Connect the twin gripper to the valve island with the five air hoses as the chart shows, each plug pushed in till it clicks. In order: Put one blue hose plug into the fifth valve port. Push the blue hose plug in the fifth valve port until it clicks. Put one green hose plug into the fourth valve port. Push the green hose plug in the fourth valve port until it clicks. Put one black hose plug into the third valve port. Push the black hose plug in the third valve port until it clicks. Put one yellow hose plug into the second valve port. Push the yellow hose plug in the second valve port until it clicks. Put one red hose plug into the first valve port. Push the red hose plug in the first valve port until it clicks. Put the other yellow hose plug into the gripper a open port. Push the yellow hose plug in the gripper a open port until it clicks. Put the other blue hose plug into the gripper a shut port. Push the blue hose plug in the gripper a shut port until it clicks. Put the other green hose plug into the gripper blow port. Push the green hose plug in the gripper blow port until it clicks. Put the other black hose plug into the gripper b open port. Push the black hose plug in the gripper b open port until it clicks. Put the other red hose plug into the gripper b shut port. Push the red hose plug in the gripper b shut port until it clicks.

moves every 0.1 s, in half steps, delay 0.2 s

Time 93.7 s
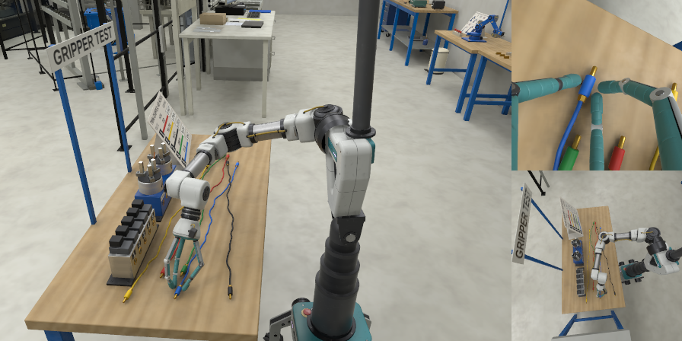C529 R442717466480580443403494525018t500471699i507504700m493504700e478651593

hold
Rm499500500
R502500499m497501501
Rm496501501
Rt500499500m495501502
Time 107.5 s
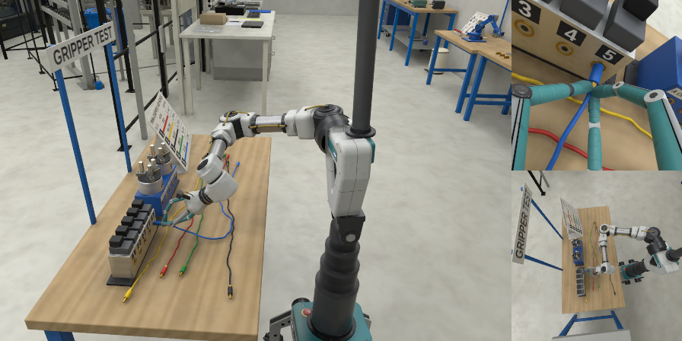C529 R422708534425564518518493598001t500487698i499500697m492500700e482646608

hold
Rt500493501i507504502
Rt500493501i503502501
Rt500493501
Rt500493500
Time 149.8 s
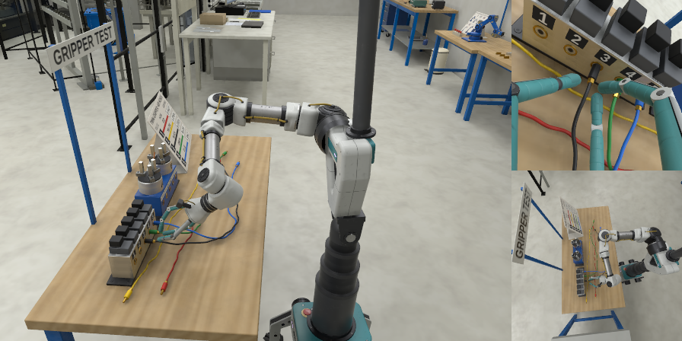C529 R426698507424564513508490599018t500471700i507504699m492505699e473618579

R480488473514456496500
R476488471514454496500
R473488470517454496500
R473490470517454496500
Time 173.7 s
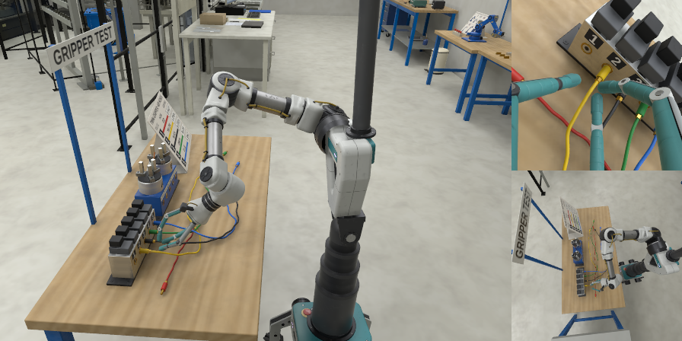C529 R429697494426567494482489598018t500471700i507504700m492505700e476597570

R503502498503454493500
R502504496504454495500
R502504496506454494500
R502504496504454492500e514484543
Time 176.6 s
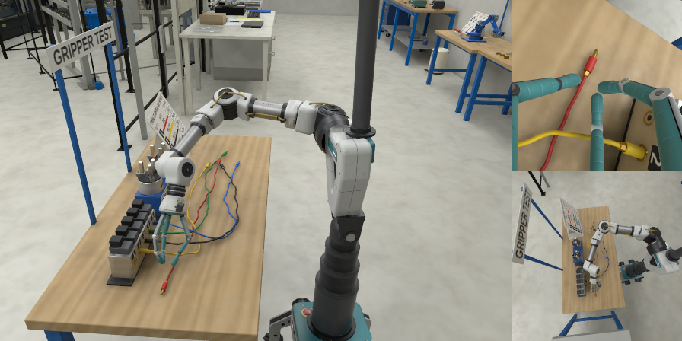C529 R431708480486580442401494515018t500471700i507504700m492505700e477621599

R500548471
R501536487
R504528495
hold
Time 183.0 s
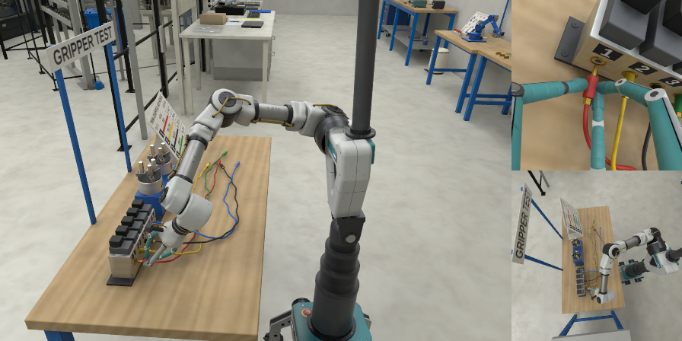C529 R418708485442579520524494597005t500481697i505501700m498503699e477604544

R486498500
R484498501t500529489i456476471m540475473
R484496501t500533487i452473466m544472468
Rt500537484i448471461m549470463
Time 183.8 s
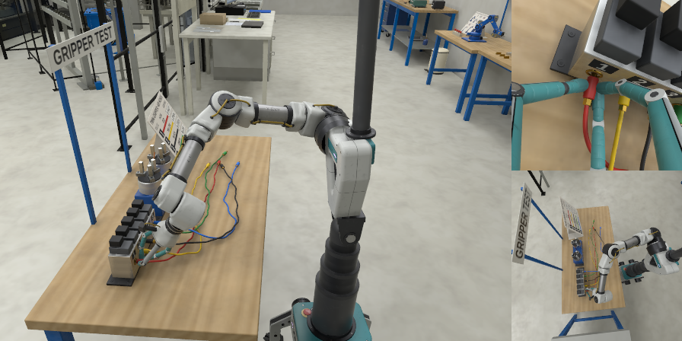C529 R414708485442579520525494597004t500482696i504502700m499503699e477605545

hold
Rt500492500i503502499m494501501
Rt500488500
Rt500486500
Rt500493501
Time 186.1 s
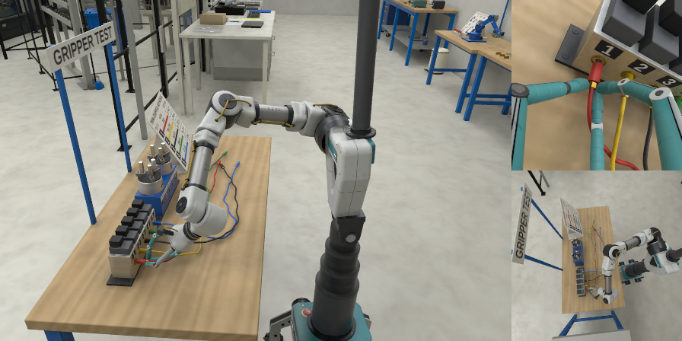C529 R420708484429568518519494598006t500484699i505502699m495503699e478605543

Rt500500501i498501500m502499499e499508498
Rt500505498i491497497m509495496
R501498497t500511496i483492493m516489493
R493498500t500512496i483492493m517489492
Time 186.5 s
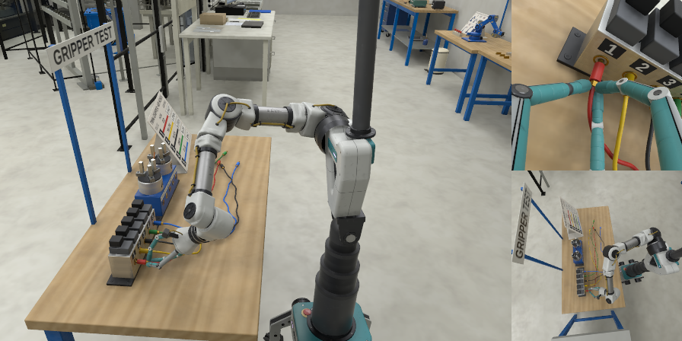C529 R421708484425564518517493598005t500486699i506502699m495504699e477607542

R485496503
R477494506
R470494506
R464494507
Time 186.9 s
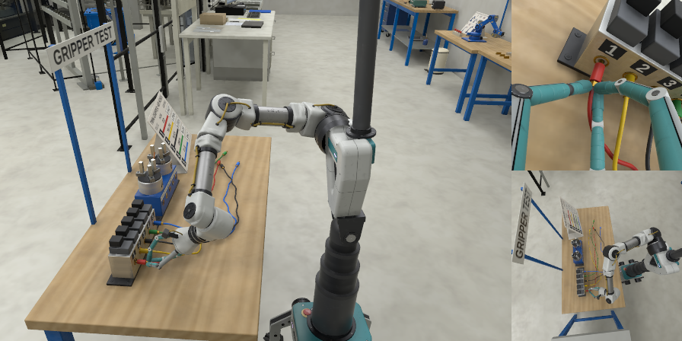C529 R420708484425564517517493598001t500487698i504500698m497503699e477607542

R458494509i484492493m517489492
R452496510
R450496514
R455498515
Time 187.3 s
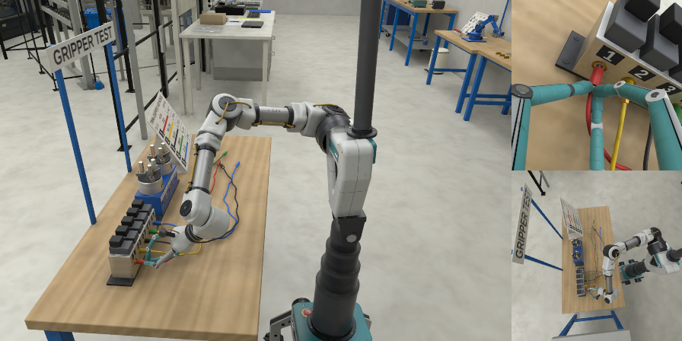C529 R418708484426565517516493598001t500489697i499500696m493503700e477608543

hold
R470500513
R479502509
R493502504
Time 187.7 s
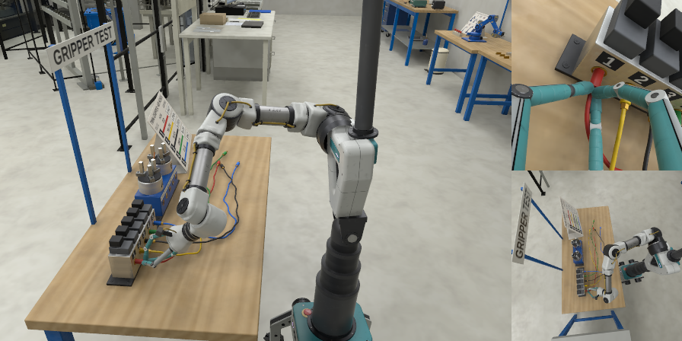C529 R416707483426566516515493599001t500489697i498500696m492503700e477608544

R506504501
R514504500
R521504498
R519504497
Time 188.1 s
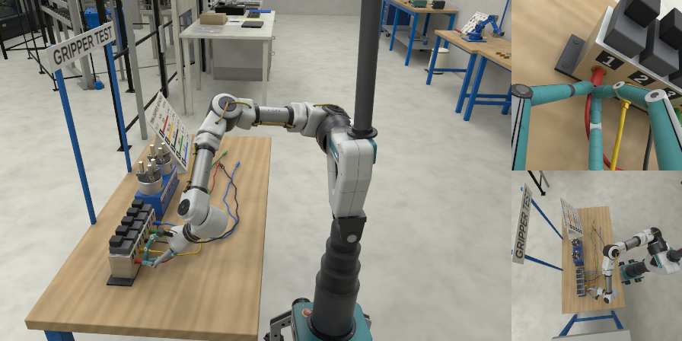C529 R417708484426565517516493598001t500489697i499500696m493502700e477608543

hold
R514502496m520490491
hold
hold
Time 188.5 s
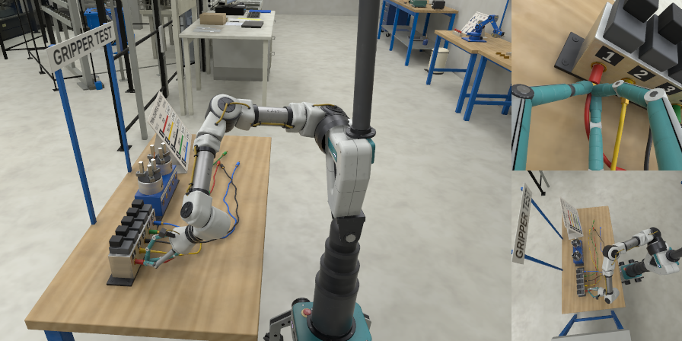C529 R418708484425564518517494598000t500489698i500498697m494502700e477608542

Rt500510496
Rt500494501i506506503m498503500
hold
Rt500493501i506506502
Rt500494501
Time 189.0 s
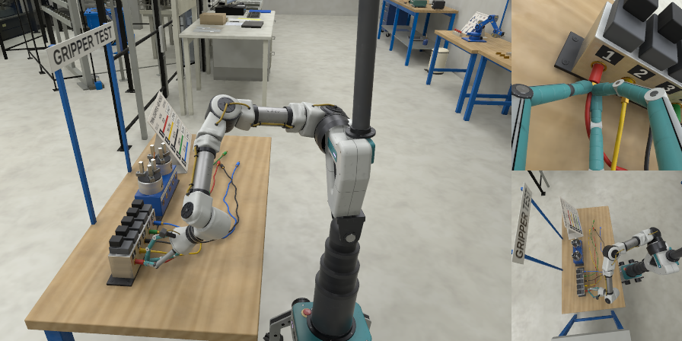C529 R419708484425564518518494598003t500486698i503500698m495504700e477608542

Rt500494500
Rt500494500
Rt500494500
Rt500495500
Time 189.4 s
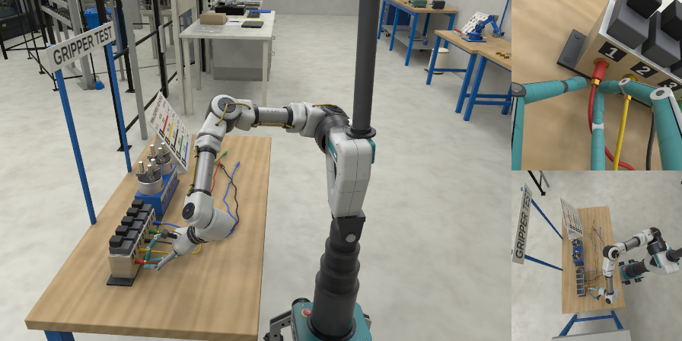C529 R419708483425564517517493598013t500477699i507504699m494505700e477608542

hold
hold
hold
R506486498
R515470497500502500500
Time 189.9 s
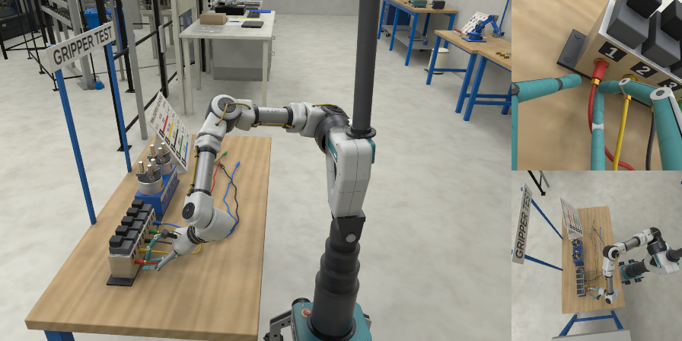C529 R419708483425564517517493598017t500471699i507504699m494505700e477608542

R533454495500504500500
R556444494500508500500
R580438495499514498500
R598436500499518498500
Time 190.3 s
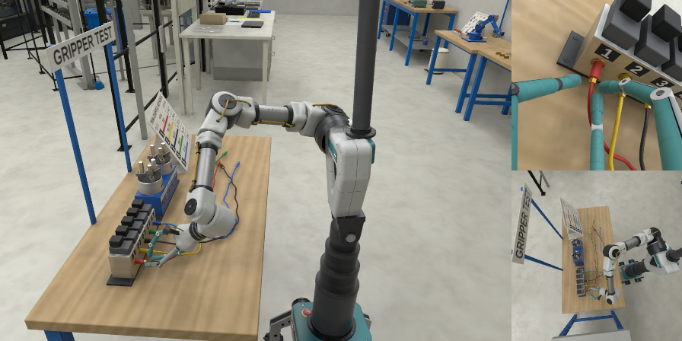C529 R422704483426564518518493598018t500471699i507504699m492505700e478605542

R596442525497520499500
R580452555499524498500
R551466584496532498500
R527478598495538496500
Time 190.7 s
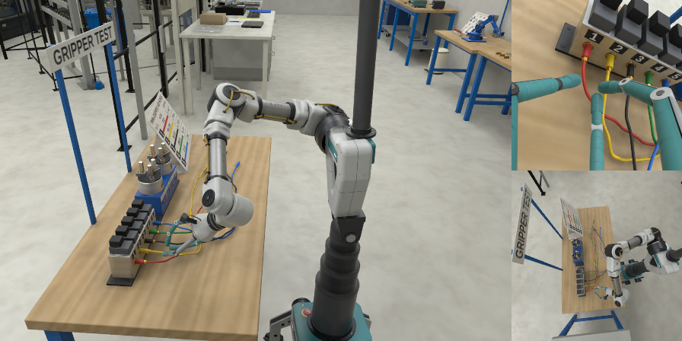C529 R438694485428565524528495596018t500471699i507504699m492505700e480598541

R509488612495540496500e489486567
R502492621497538495500
R500494630498538497500
R498494631498536497500
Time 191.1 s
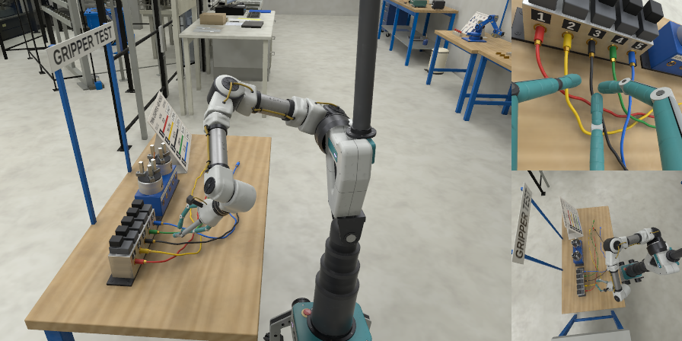C529 R443691503436567536547497588018t500471699i507504699m492505700e479594550

R497494632496536498500
R497492632495536496500
R498492634495536496500
R498494634497536495500
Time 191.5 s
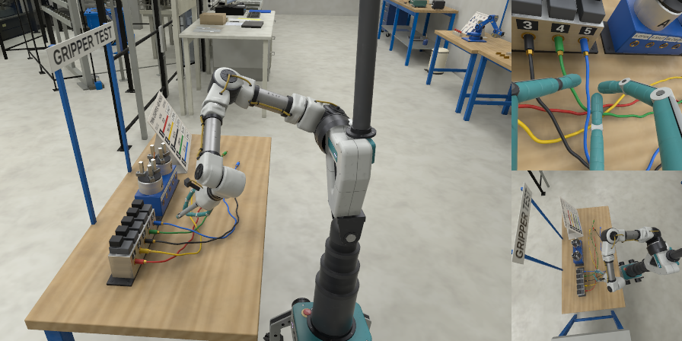C529 R443690526446570547564498577018t500471699i507504699m492505700e478593566

R497494632498536497500
R497494632498536497500e522496605
R497494632496536498500
R497494632496536498500
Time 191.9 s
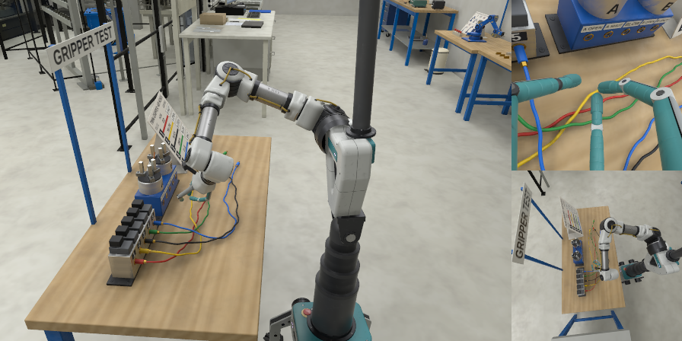C529 R443689550458572555578498562018t500471699i507504699m492505700e479592585

R498494634496536498500
R496494635495536496500
R496492635495536496500
R496492635498536497500e549508595
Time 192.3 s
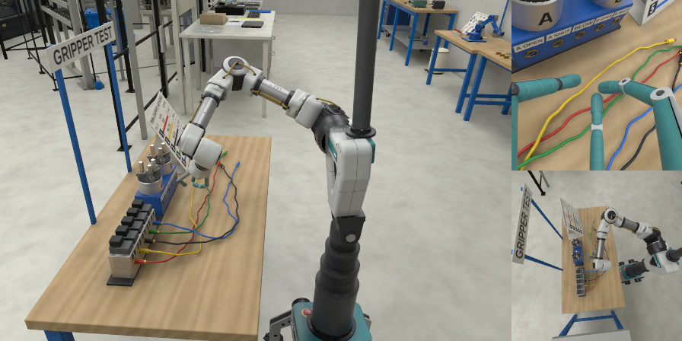C529 R443689573472574560590498544018t500471699i507504699m492505700e484592603

R498492634498534497500e549510585
R498494634498534497500e552510581
R495494633496536498500
R495494630496536498500
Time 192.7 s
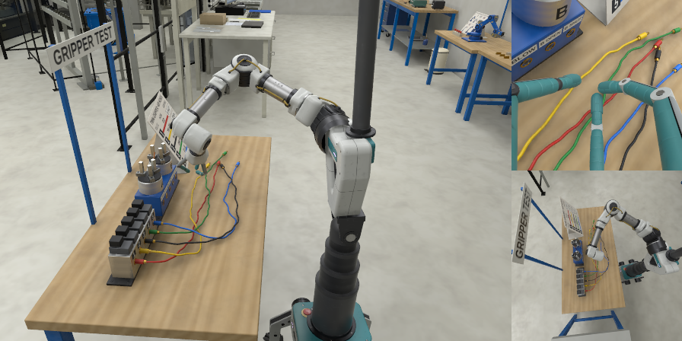C529 R443688597486577563597497525018t500471699i507504699m492505700e493594619

R497500618496536498500
R499508604496534498500
R501522595498530497500
R504536593498526497500
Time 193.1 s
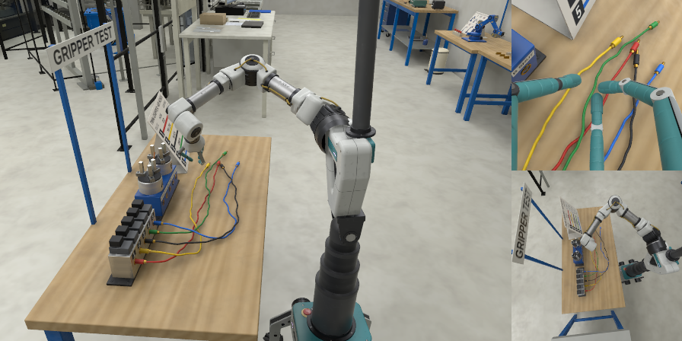C529 R443688619501579562600496504018t500471699i507504699m492505700e501597631

R507550587499524498500e515554533
R509558578497524499500
R507554560497522499500
R504540543497516499500
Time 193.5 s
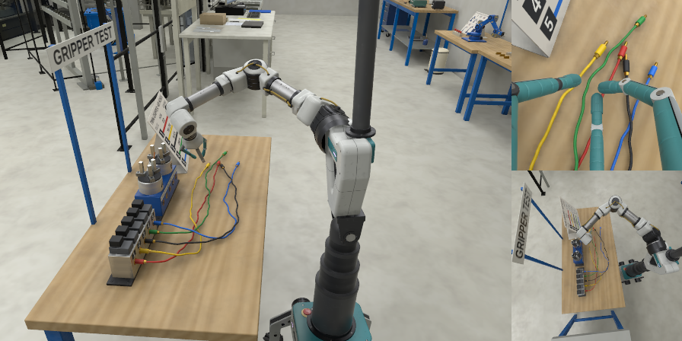C529 R444695634512580559599494488018t500471699i507504699m492505700e504603637

R506522523500510500500
hold
hold
hold
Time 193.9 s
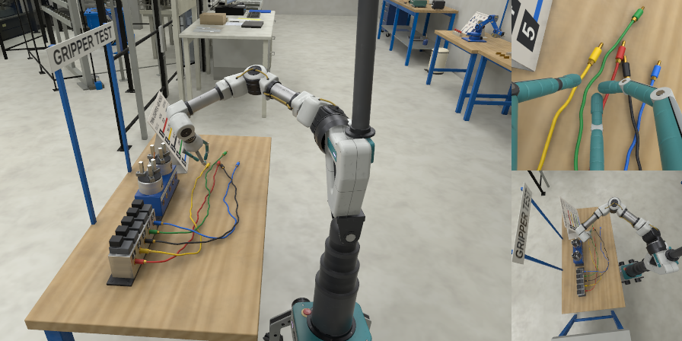C529 R445702641518580557597493479018t500471699i507504699m492505700e505609639

R503504508
R506510520
R510522541500502500500e518530519
R514532558500504500500e526536528
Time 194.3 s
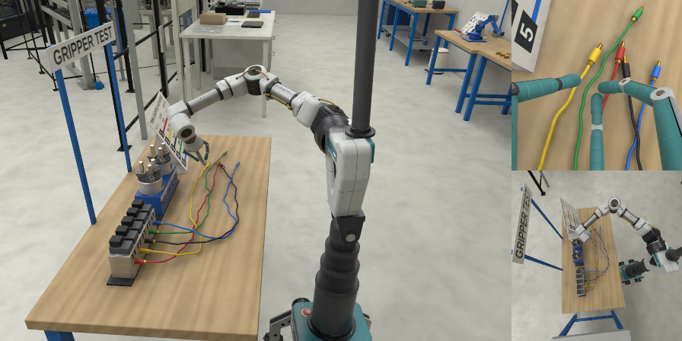C529 R446703642518580557597493478018t500471699i507504699m492505700e505609639

R516540571
R517544573498504501500
R515546559e522538522
R512546543e516538516
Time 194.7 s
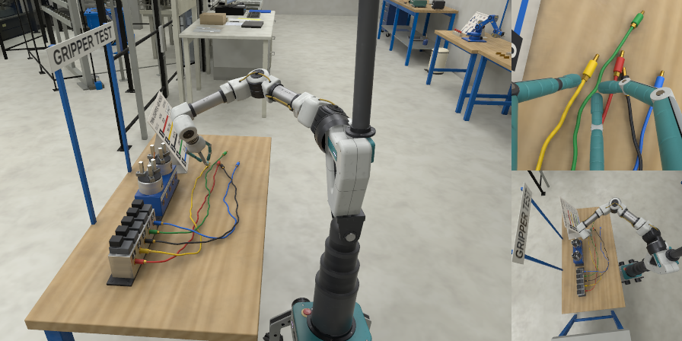C529 R448709652520580556597493476018t500471699i507504699m492505700e509614643

R509540525e506536508
R506532513e498524501
R502524503501500502500
R502518499
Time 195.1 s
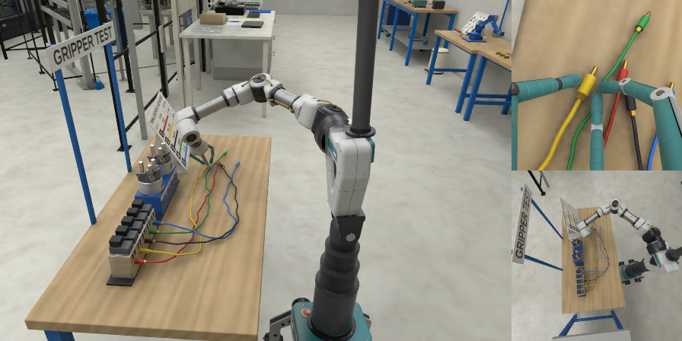C529 R449717660520581556597493476018t500471699i507504699m492505700e511619646

R503512498
hold
hold
hold
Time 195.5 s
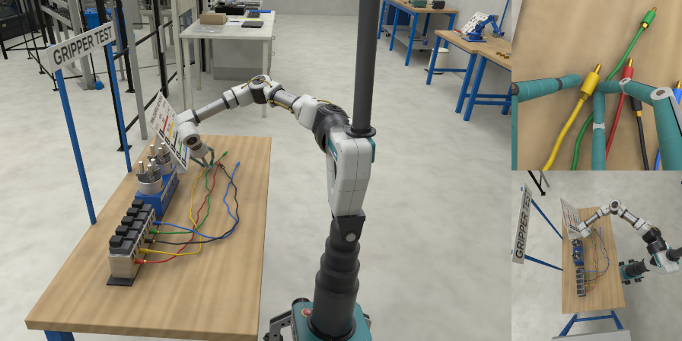C529 R449719659520581556597493475016t500471699i508504699m497505698e511621646

R503508505t500499501
R503510505
hold
Rt500497501
R505510504
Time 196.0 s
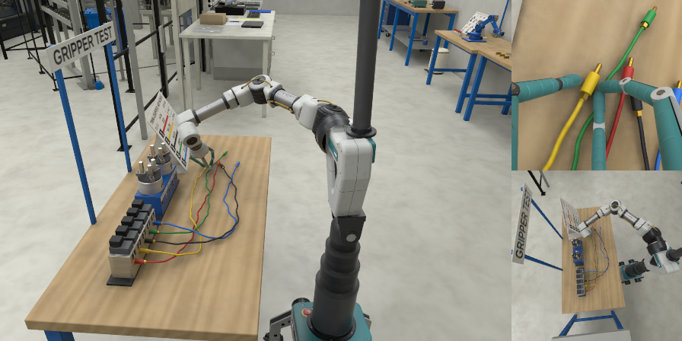C529 R449720659520581556597493475016t500472699i508504699m497505698e511621646

Rt500496501
Rt500495501
Rt500494501
Rt500505500i496498500m499496502
hold
Ri495498500m500496502
Rt500505500i493497499m501495501
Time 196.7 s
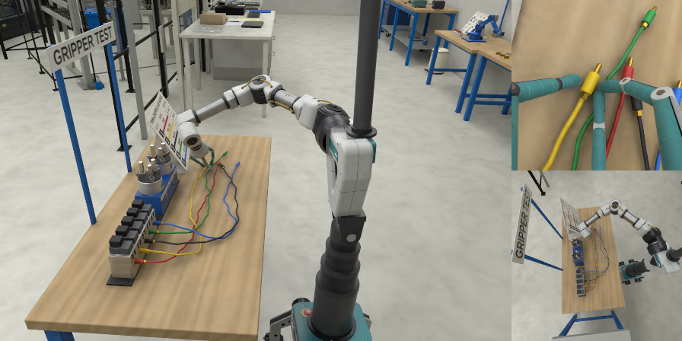C529 R449720659519581556597494475016t500472700i508504700m498505698e511621646

Rt500505500m502495501
Rt500505500i491497498m502495500
Rt500505500i491497498
Rt500501500i493499498m500496500
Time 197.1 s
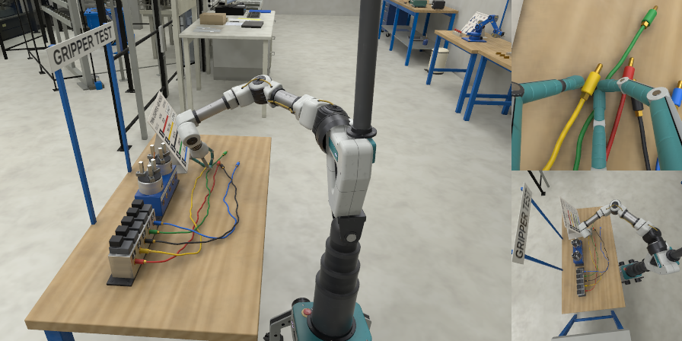C529 R449720659519581556597494475012t500476700i508503701m500504700e511621646

Rt500506498i488495495m506493497
Rt500511497i482492492m512489494
Rt500514496i478490490m516487492
hold
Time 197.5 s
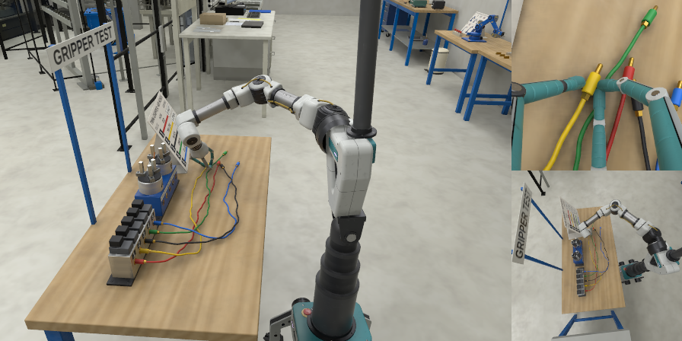C529 R449720659519581556597494475010t500478700i508502702m500504700e511621646

hold
hold
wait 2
R505494504501498497500t500518494i471486485m521484488
R507476503501494497500t500520494i468485484m524483487
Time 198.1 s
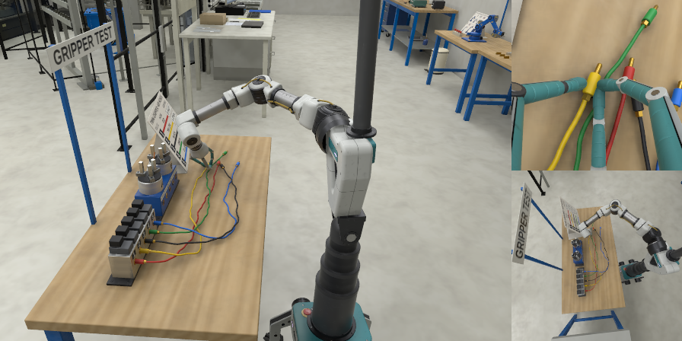C529 R449720659519581556597494475008t500480699i508501701m501503699e511621646

R504444499500490500500m524483486
R505416489501488502500t500517495i472487486m521485489
R502408470501482502500t500513496i475489489m517487491
R499420452500478500500
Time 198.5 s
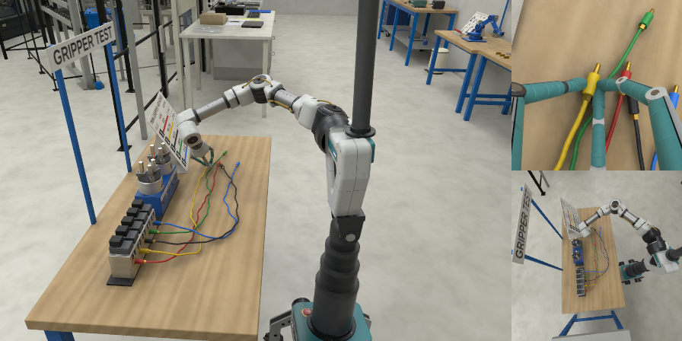C529 R449717660519580556597493478007t500480698i508501701m501502699e513620647

R497446435500468500500
R498468425502462499500
R500486409502456499500e494488494
R496494400502454499500e483486489
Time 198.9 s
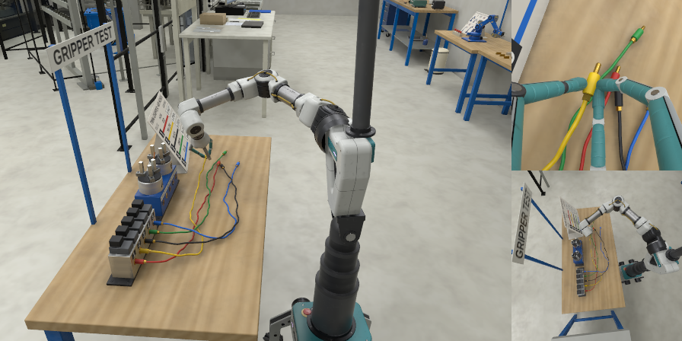C529 R448704654510581558599494491007t500480698i508501701m501502699e517615649

R495496391500454500500e480486484
R495498388500454500500
R495496388500454500500
R493498389498454501500
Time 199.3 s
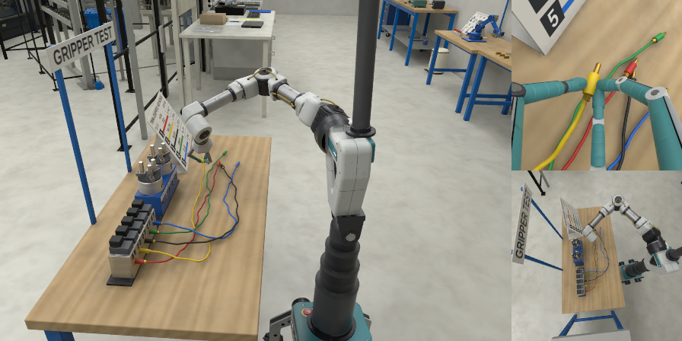C529 R446702638495580560598493517007t500480698i508501701m501502699e515612648

R493498389498454501500
R495498391498452501500e470492477
R495498391500452500500e471490474
R495498391500452500500t500515496i474489488m518487490e467486469
